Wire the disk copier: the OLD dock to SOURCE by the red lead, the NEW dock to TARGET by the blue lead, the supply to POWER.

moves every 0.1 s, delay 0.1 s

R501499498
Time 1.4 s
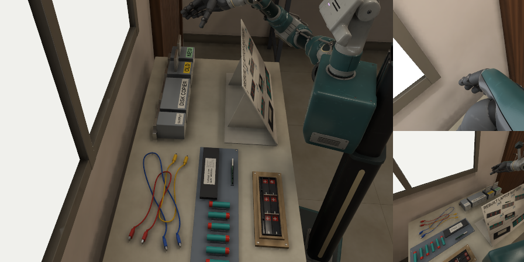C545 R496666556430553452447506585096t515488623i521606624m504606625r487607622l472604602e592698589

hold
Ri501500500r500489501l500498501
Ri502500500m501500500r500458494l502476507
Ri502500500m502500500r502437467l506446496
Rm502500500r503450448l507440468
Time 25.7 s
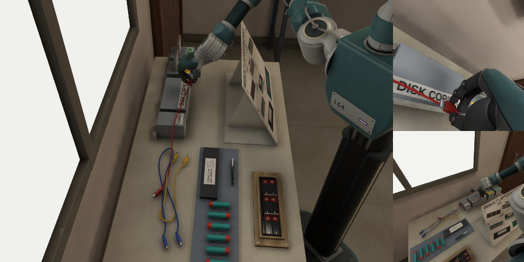C545 R494723541513597522415499553007t514536624i524560626m505556624r490543556l478542551e561623556

R509514510507531501500
R508511509507530501500
R508508508507528501500e477516494
R507505508507527501500i497486495e480516494
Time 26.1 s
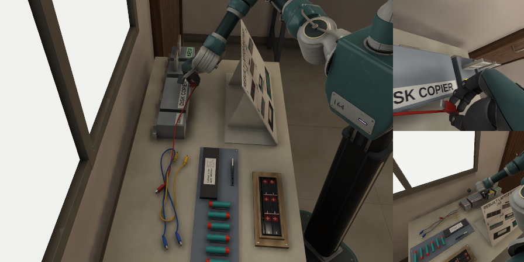C545 R498728545521595523445492583007t514536624i524560626m505556624r490543556l478542551e550630553

R506504507507526501500e480515493
R506504507507527501500
R506504507507527501500
R506504507507528501500
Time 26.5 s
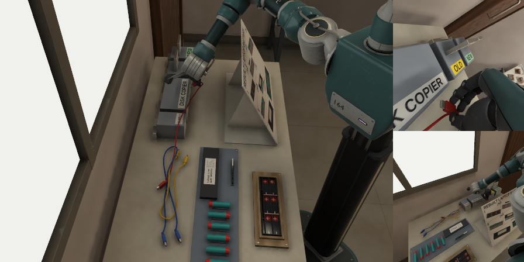C545 R500730549528593522480483597007t514536624i524560626m505556624r490543556l478542551e543635550

R505506507507528502500
R505511507507527503500
R506516506506525504500
R505518504504517504500
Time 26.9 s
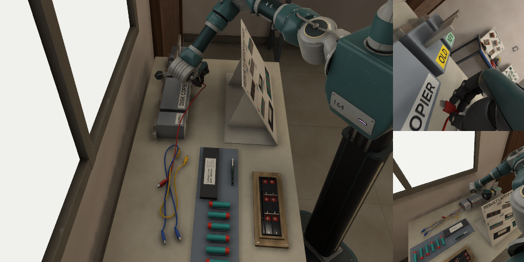C545 R502734551533593519519474595007t514536624i524560626m505556624r490543556l478542551e535639546

R503516502502509504500
R502510501
hold
hold
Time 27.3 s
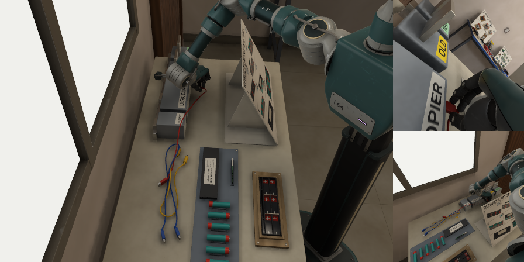C545 R503739552531593518527473592000t515544621i523553624m505552622r490543556l478542551e533641544

Rt502511496m500496499
hold
Rt499494504i501499501m501501503r500497510l501497509
Rt499495504m501500503
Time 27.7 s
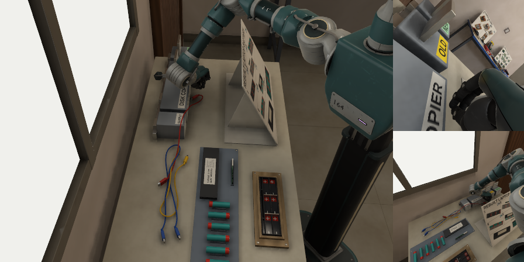C545 R503739552531593518527474593000t515544622i523553625m506552624r490542558l479541553e533641544

Rt500498503i501498501m501499502
Rt500502499i500499499m500499499
Rt501512496i498494498m499494497r500501499l500501498
Rt502517493i498492497m499492496r500500497l501500497
Rt501506498i499496499m500496499r500500497l501500497
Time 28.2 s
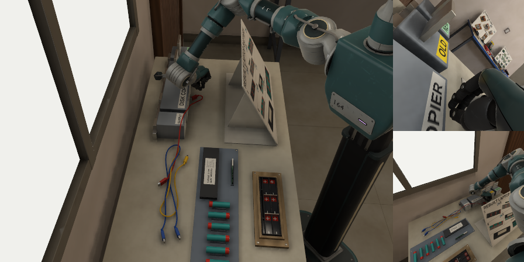C545 R503739552531593518527474593000t515543624i524552625m506551625r490540565l479539559e533641544

Rt500502500i500498500m500498500r500500497l501500497
Rt500502499
R502499500498496502500t500501499i500500499m500501499l500500499
R503499500496491504500t500495500i501507501m500507500r500500502l500500502
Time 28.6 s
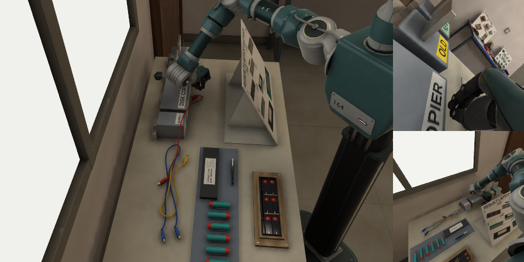C545 R502739552531594517527474593000t515542624i524551626m506550625r490540561l479539555e533641545

R504499500494485506500t500489500i501512501m500512500
R505500500492481508500t500488500i500511500m500512500
R505500500491479508500t500491500r500500502l500500502
R505499500490479508500m500503500
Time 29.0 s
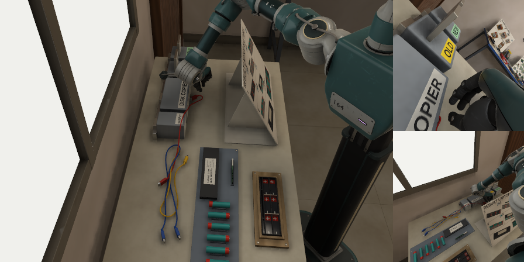C545 R503739552519597514507484599016t515532624i524562626m506562625r490540563l479539557e542635550

R504499500490479509500r500500502l500500502
R504499500491479509500
R504500499492482507500e524485508
R504500499494486505500
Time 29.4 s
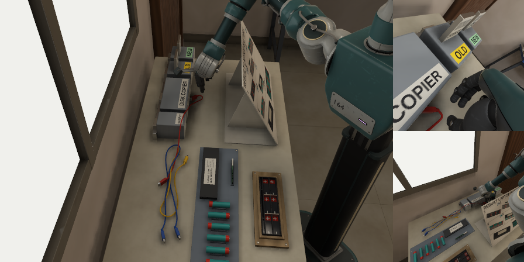C545 R504739552504600505478496598020t515529624i524564625m506564625r490540566l479539560e552627554

R502500499496492504500
hold
hold
R500499499500500500500
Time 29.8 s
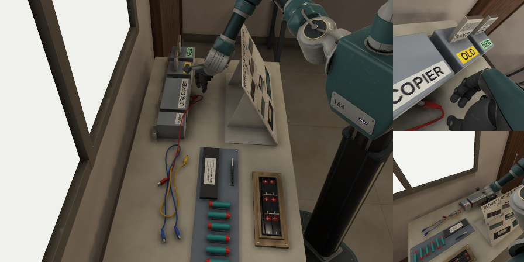C545 R504739552500600500469500595020t515529624i524564625m506564625r490540566l479539560e555626554

hold
R499500499500501501500
R496504499500505502500
R493507498499508503500
R492508497499509504500
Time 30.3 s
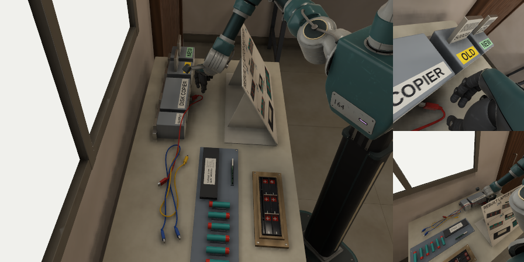C545 R503740552498600500473500596020t515529624i524564625m506564625r490540566l479539560e553628554

R493507498500508503500
R494507498500507503500
R495507498500505502500
R497507498499504502500
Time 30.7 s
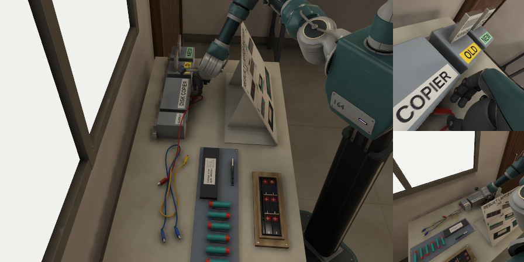C545 R500743551494600499483500598020t515529624i524564625m506564625r490540566l479539560e550630553

R498506499500504501500
R499506499500503501500
R499506498500502501500
R499505499
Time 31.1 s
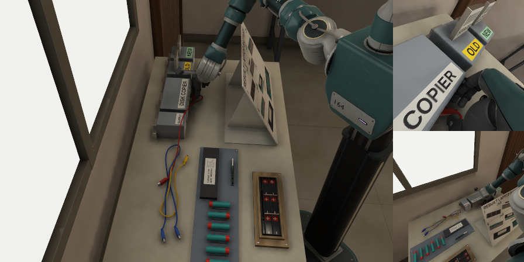C545 R499747551492600499488500599020t515529624i524564625m506564625r490540566l479539560e546632552

R500504499
R500503500
R501502500
hold
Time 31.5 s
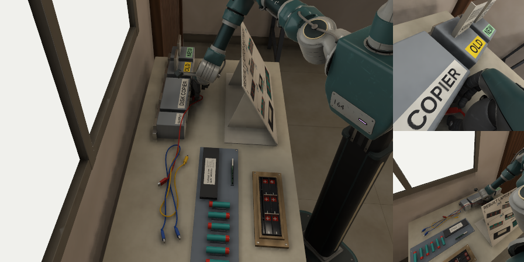C545 R498748551492600499489500599020t515529624i524564625m506564625r490540566l479539560e545633551

R501500499
Ri500499500
Rt500504500i500495500m500496500
hold
Rt500504500i500495500m500496500
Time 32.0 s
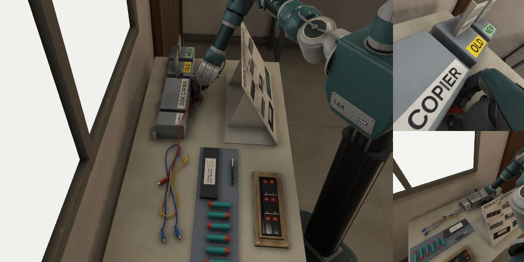C545 R498749551492600499489500599016t515531624i524561625m506562625r490540566l479539560e545633551

Rt500503500i499495500m500495500
Rt500504500i499495500
Rt500499500i500495500m500501500
Ri500495500
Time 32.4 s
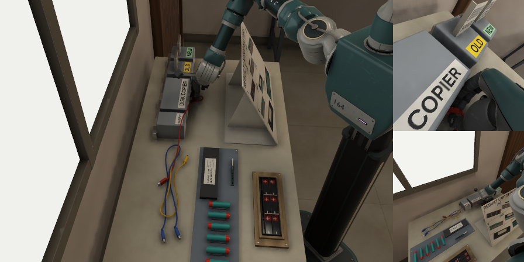C545 R498749551492600499489500599009t515533625i523555626m506559626r490540566l479539560e545633551

Rt500506499i500498499m500496499
Rt501512497i499497498m500493498r500500497l500500497
Rt501514496i499496497m500492497
R501498499m500493497r500500497
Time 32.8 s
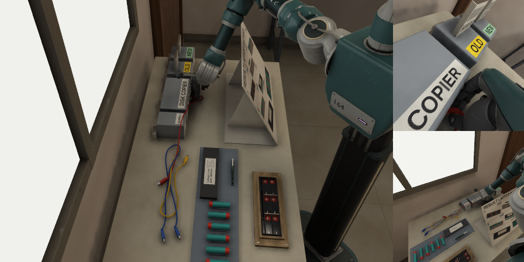C545 R498749551492600499489500599006t515535624i524553625m506558625r490540564l479539558e545633551

R502496499t502512496r500500497l501501498
R506494499t502512496i498495498m499493497l501501498
R510493499r500500497l501501498
R509494499t501513496r500500497l500500498
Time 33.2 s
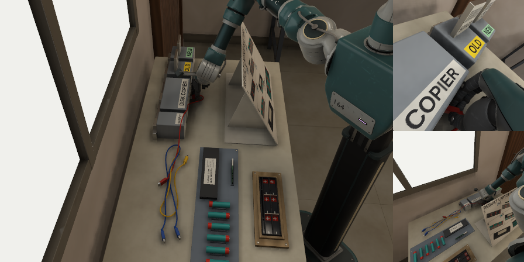C545 R500747551492600499489500599005t516536624i524554625m506557625r491540561l479540555e547632552

Ri499493498l500500498
Rr499501498l500500498
Rm500494497r499501498l500501498
Rm500493497
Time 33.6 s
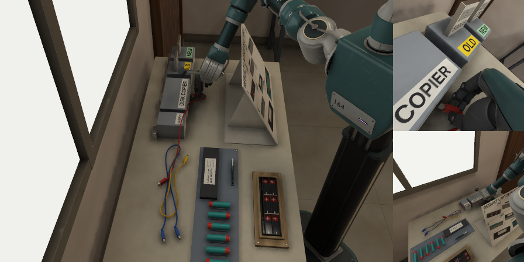C545 R501746551492600499489500599004t516536624i524554625m506556625r490541558l479541553e548631552

hold
Rt501514495r500502499l500501499
R500500498
hold
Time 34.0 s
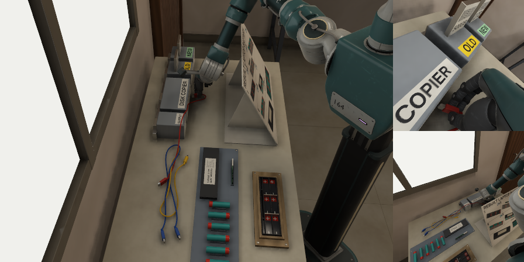C545 R501746551492600499489500599004t516536624i524554625m506556625r490542556l478542551e547631552

R500500499
hold
hold
R506499494500506500500
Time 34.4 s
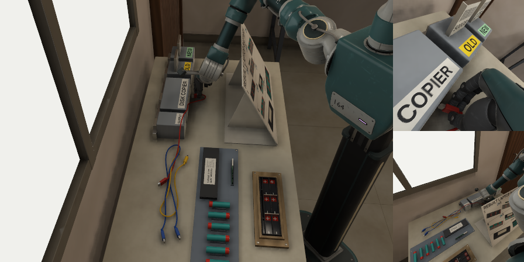C545 R501746550492600499489500599004t516536624i524554625m506556625r490543556l478542551e547632552

R510498489500511500500
R513498482500517500500
R515499479500521500500
R515501477500524500500
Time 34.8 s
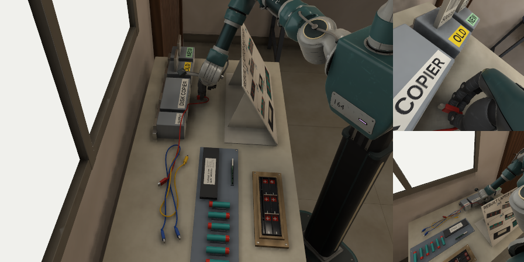C545 R506746545491600500511500599004t516536624i524554625m506556625r490543556l478542551e545633551

R513503479501523500500
R509504483501518500500
R506504488500513500500
R504504494
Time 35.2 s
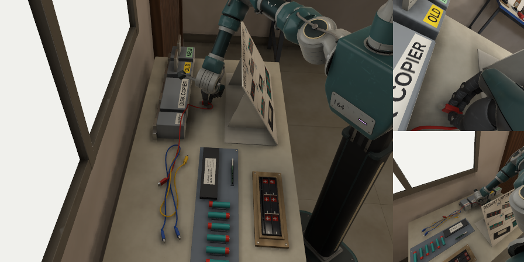C545 R509747538491600503535500594004t516536624i524554625m506556625r490543556l478542551e541636549

R502504498
R501502500500500500500t500509497i499497498m500497498r500499502l500499501
Rt499501499i500503499m500502499r500499504l501498505
Rt499496500i500508500m500506500r500498508
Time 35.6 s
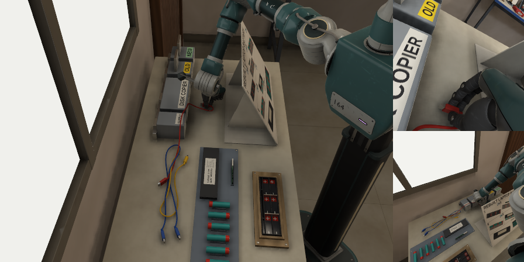C545 R510749537492600503539500592006t516536624i524555625m507557625r490542558l478541553e539637548

Rt499495501i500508501m500506501l500499503
Rt499495501i500506501r500499505l500500502
R501498499i500502500
R501491500498499500500t500499500r500500502l500500502e510497506
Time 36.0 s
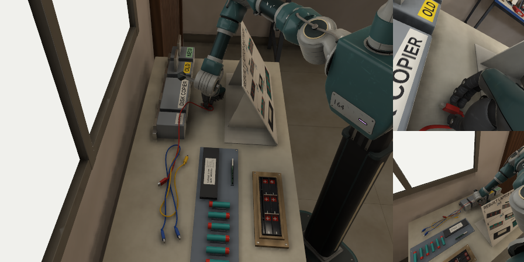C545 R510748537492600503539500592018t515531625i524563626m507563626r490540565l478540557e539637548

R502484502496498499500e519492510
R504485506490494498500l500500502
R506490508483491498500
R506494510480489497500
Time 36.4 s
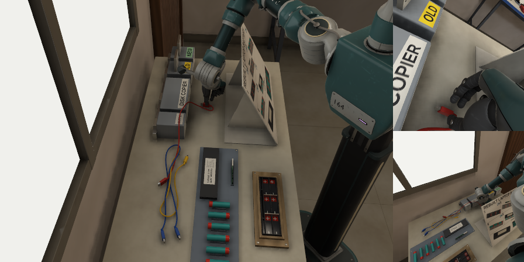C545 R511743539494599489532512594018t515531624i524563625m507563626r490540566l478540559e550632553

R506495510481489497500l501499501
R504496508484491498500
R503497505489494499500
R501498503494496500500
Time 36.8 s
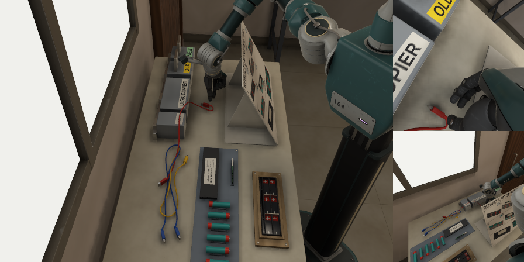C545 R513742542500594467520532592018t515531624i524563625m507563626r490540566l479539560e559627556

hold
hold
hold
R500501499500501499500
R499502500500502499500
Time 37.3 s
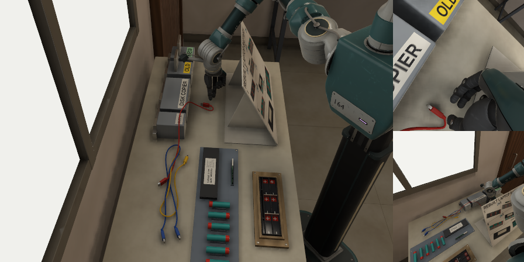C545 R513742542501594465519534592018t515531624i524563625m507563626r490540566l479539560e560627556

R497503501500503500500
R497504501501503500500
R498504501
R498504501500502500500
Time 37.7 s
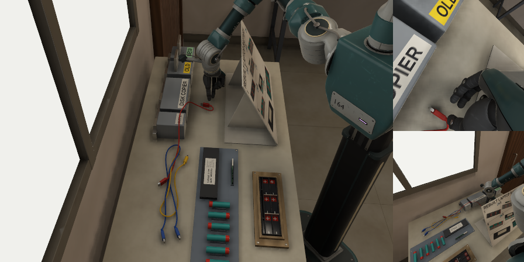C545 R512743543500594465523534591018t515531624i524563625m507563626r490540566l479539560e558628556

R499504501
R499505500500501500500
R500504499
R500504499
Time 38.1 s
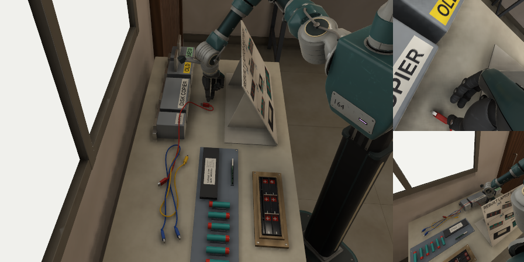C545 R511745543500594465524534591018t515531624i524563625m507563626r490540566l479539560e557629555

R500503500
R501503500
R501503499
R501503498
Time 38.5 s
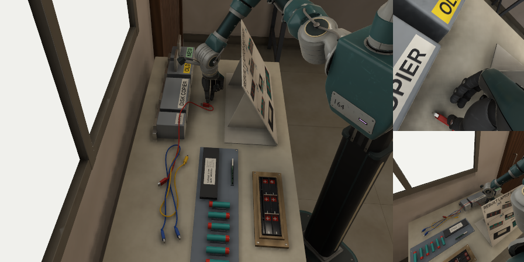C545 R511747543500594465524534591018t515531624i524563625m507563626r490540566l479539560e555629555

R501499499
hold
R500500499
hold
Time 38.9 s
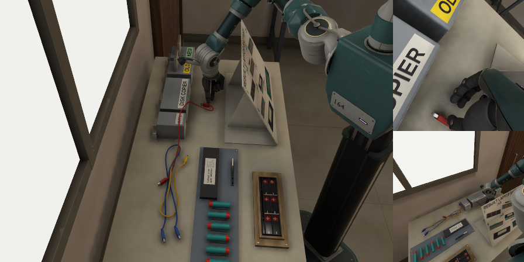C545 R511747544500594465524534591018t515530624i524563625m507563626r490540566l479539560e555629555

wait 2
R500500498
R500501497t501501500
R500501495
R499501494
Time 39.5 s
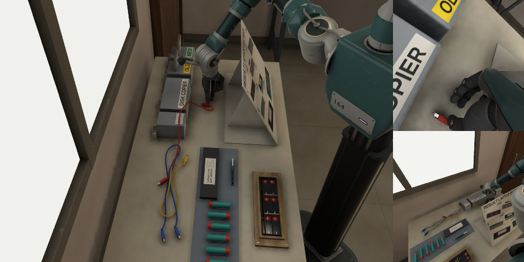C545 R511747543500594465524534591017t515531624i524563625m507563626r490540566l479539560e555629555

R499502493
R498502492
R498502491
R498503491t501499500
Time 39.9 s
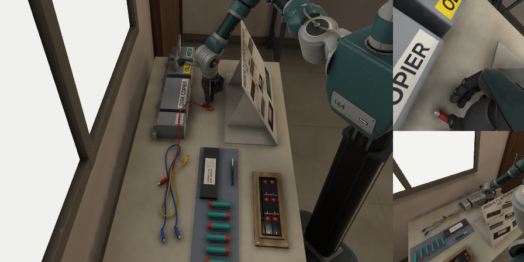C545 R510747541500594465524534591017t515532624i524563625m507563626r490540566l479539560e554630555

R499504492
R499504493
hold
hold
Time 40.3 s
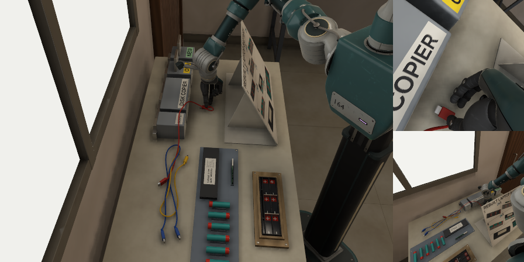C545 R509748538500594465524534591018t516530624i524562625m507563626r490540566l479539560e552631554

Rt500501500
R501501499t500502500
R501501498
R500500495500499500500i499500500
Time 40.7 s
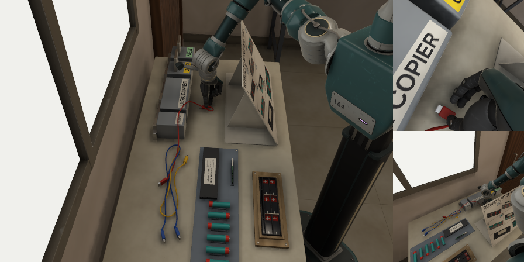C545 R509748538500594465524534591018t516530624i524562625m507563626r490540566l479539560e552631554

R498500492500497500500t499502500
R498501491504498499500
R498501492509499498500t499500500
R499502493514500496500i501500500
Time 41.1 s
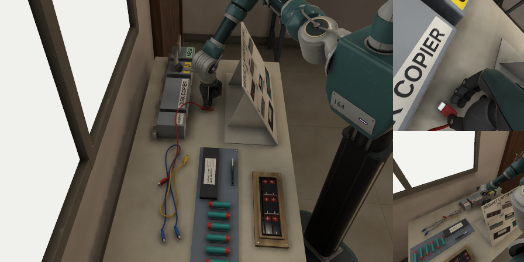C545 R509748535502595470522529593016t515531624i523562625m507563626r490540566l479539560e549632553

R499503494515500496500
R500502496510500497500
R500501498504500499500
R500501499i500501501
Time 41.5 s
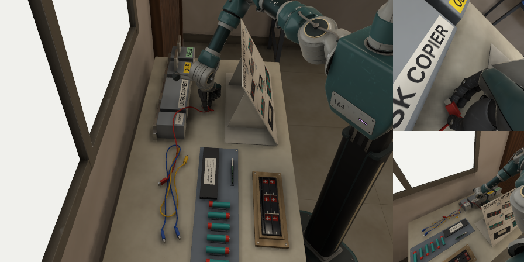C545 R509749534506599484524514596016t514531624i524562625m507563626r490540566l479539560e542635550

Rt501500500
Ri500502501
hold
Ri500503501
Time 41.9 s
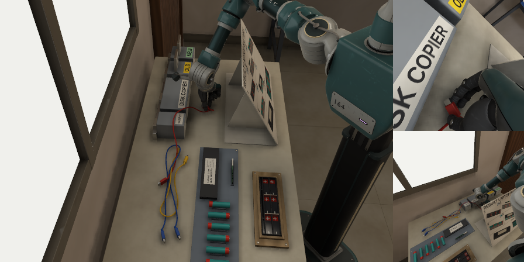C545 R509749534505599484524514596016t515531624i523561625m507563626r490540566l479539560e542635550

R500501499500501500500
R501501498500508501500
R502500498500516502500i501504501
R503500498500521502500
R503500498500523502500
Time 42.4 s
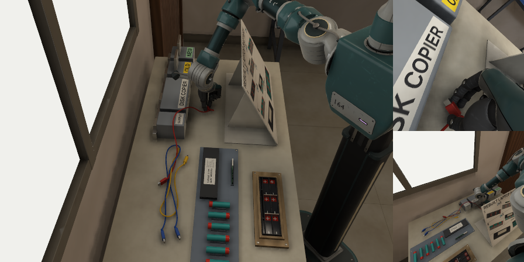C545 R509748534501599484537515592017t515531624i524562625m507563626r490540566l479539560e542636550

R503500497500522502500
R503500498500518502500
R502500498500513501500
R502500499500508501500t500503500i500497500m500496500
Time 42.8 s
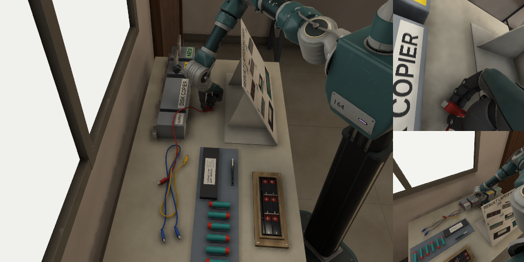C545 R509748533494599485560516578017t515531624i524563626m507563626r490540566l479539560e541636550

Rt500505500i500494500m500494500
R501500499500501500500t500505500m500494500
Rt500505500i500493500m500494500
Rt499500500i500494500m500498500
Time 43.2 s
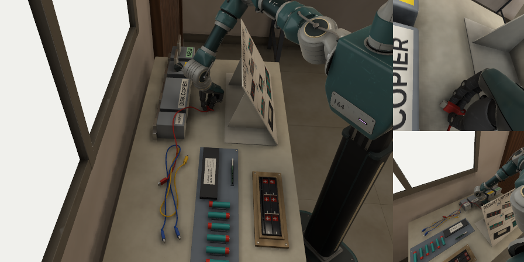C545 R509749533493599485564516575008t515535625i524558626m507558626r490540566l479539560e541636549

Rt500503499i499498499m500497499
Rt501510497i499495498m499494497r500500499l500500499
Rt501516495i498493497m499492496r500500497l500500497
Rt502518494i498492497m499491496
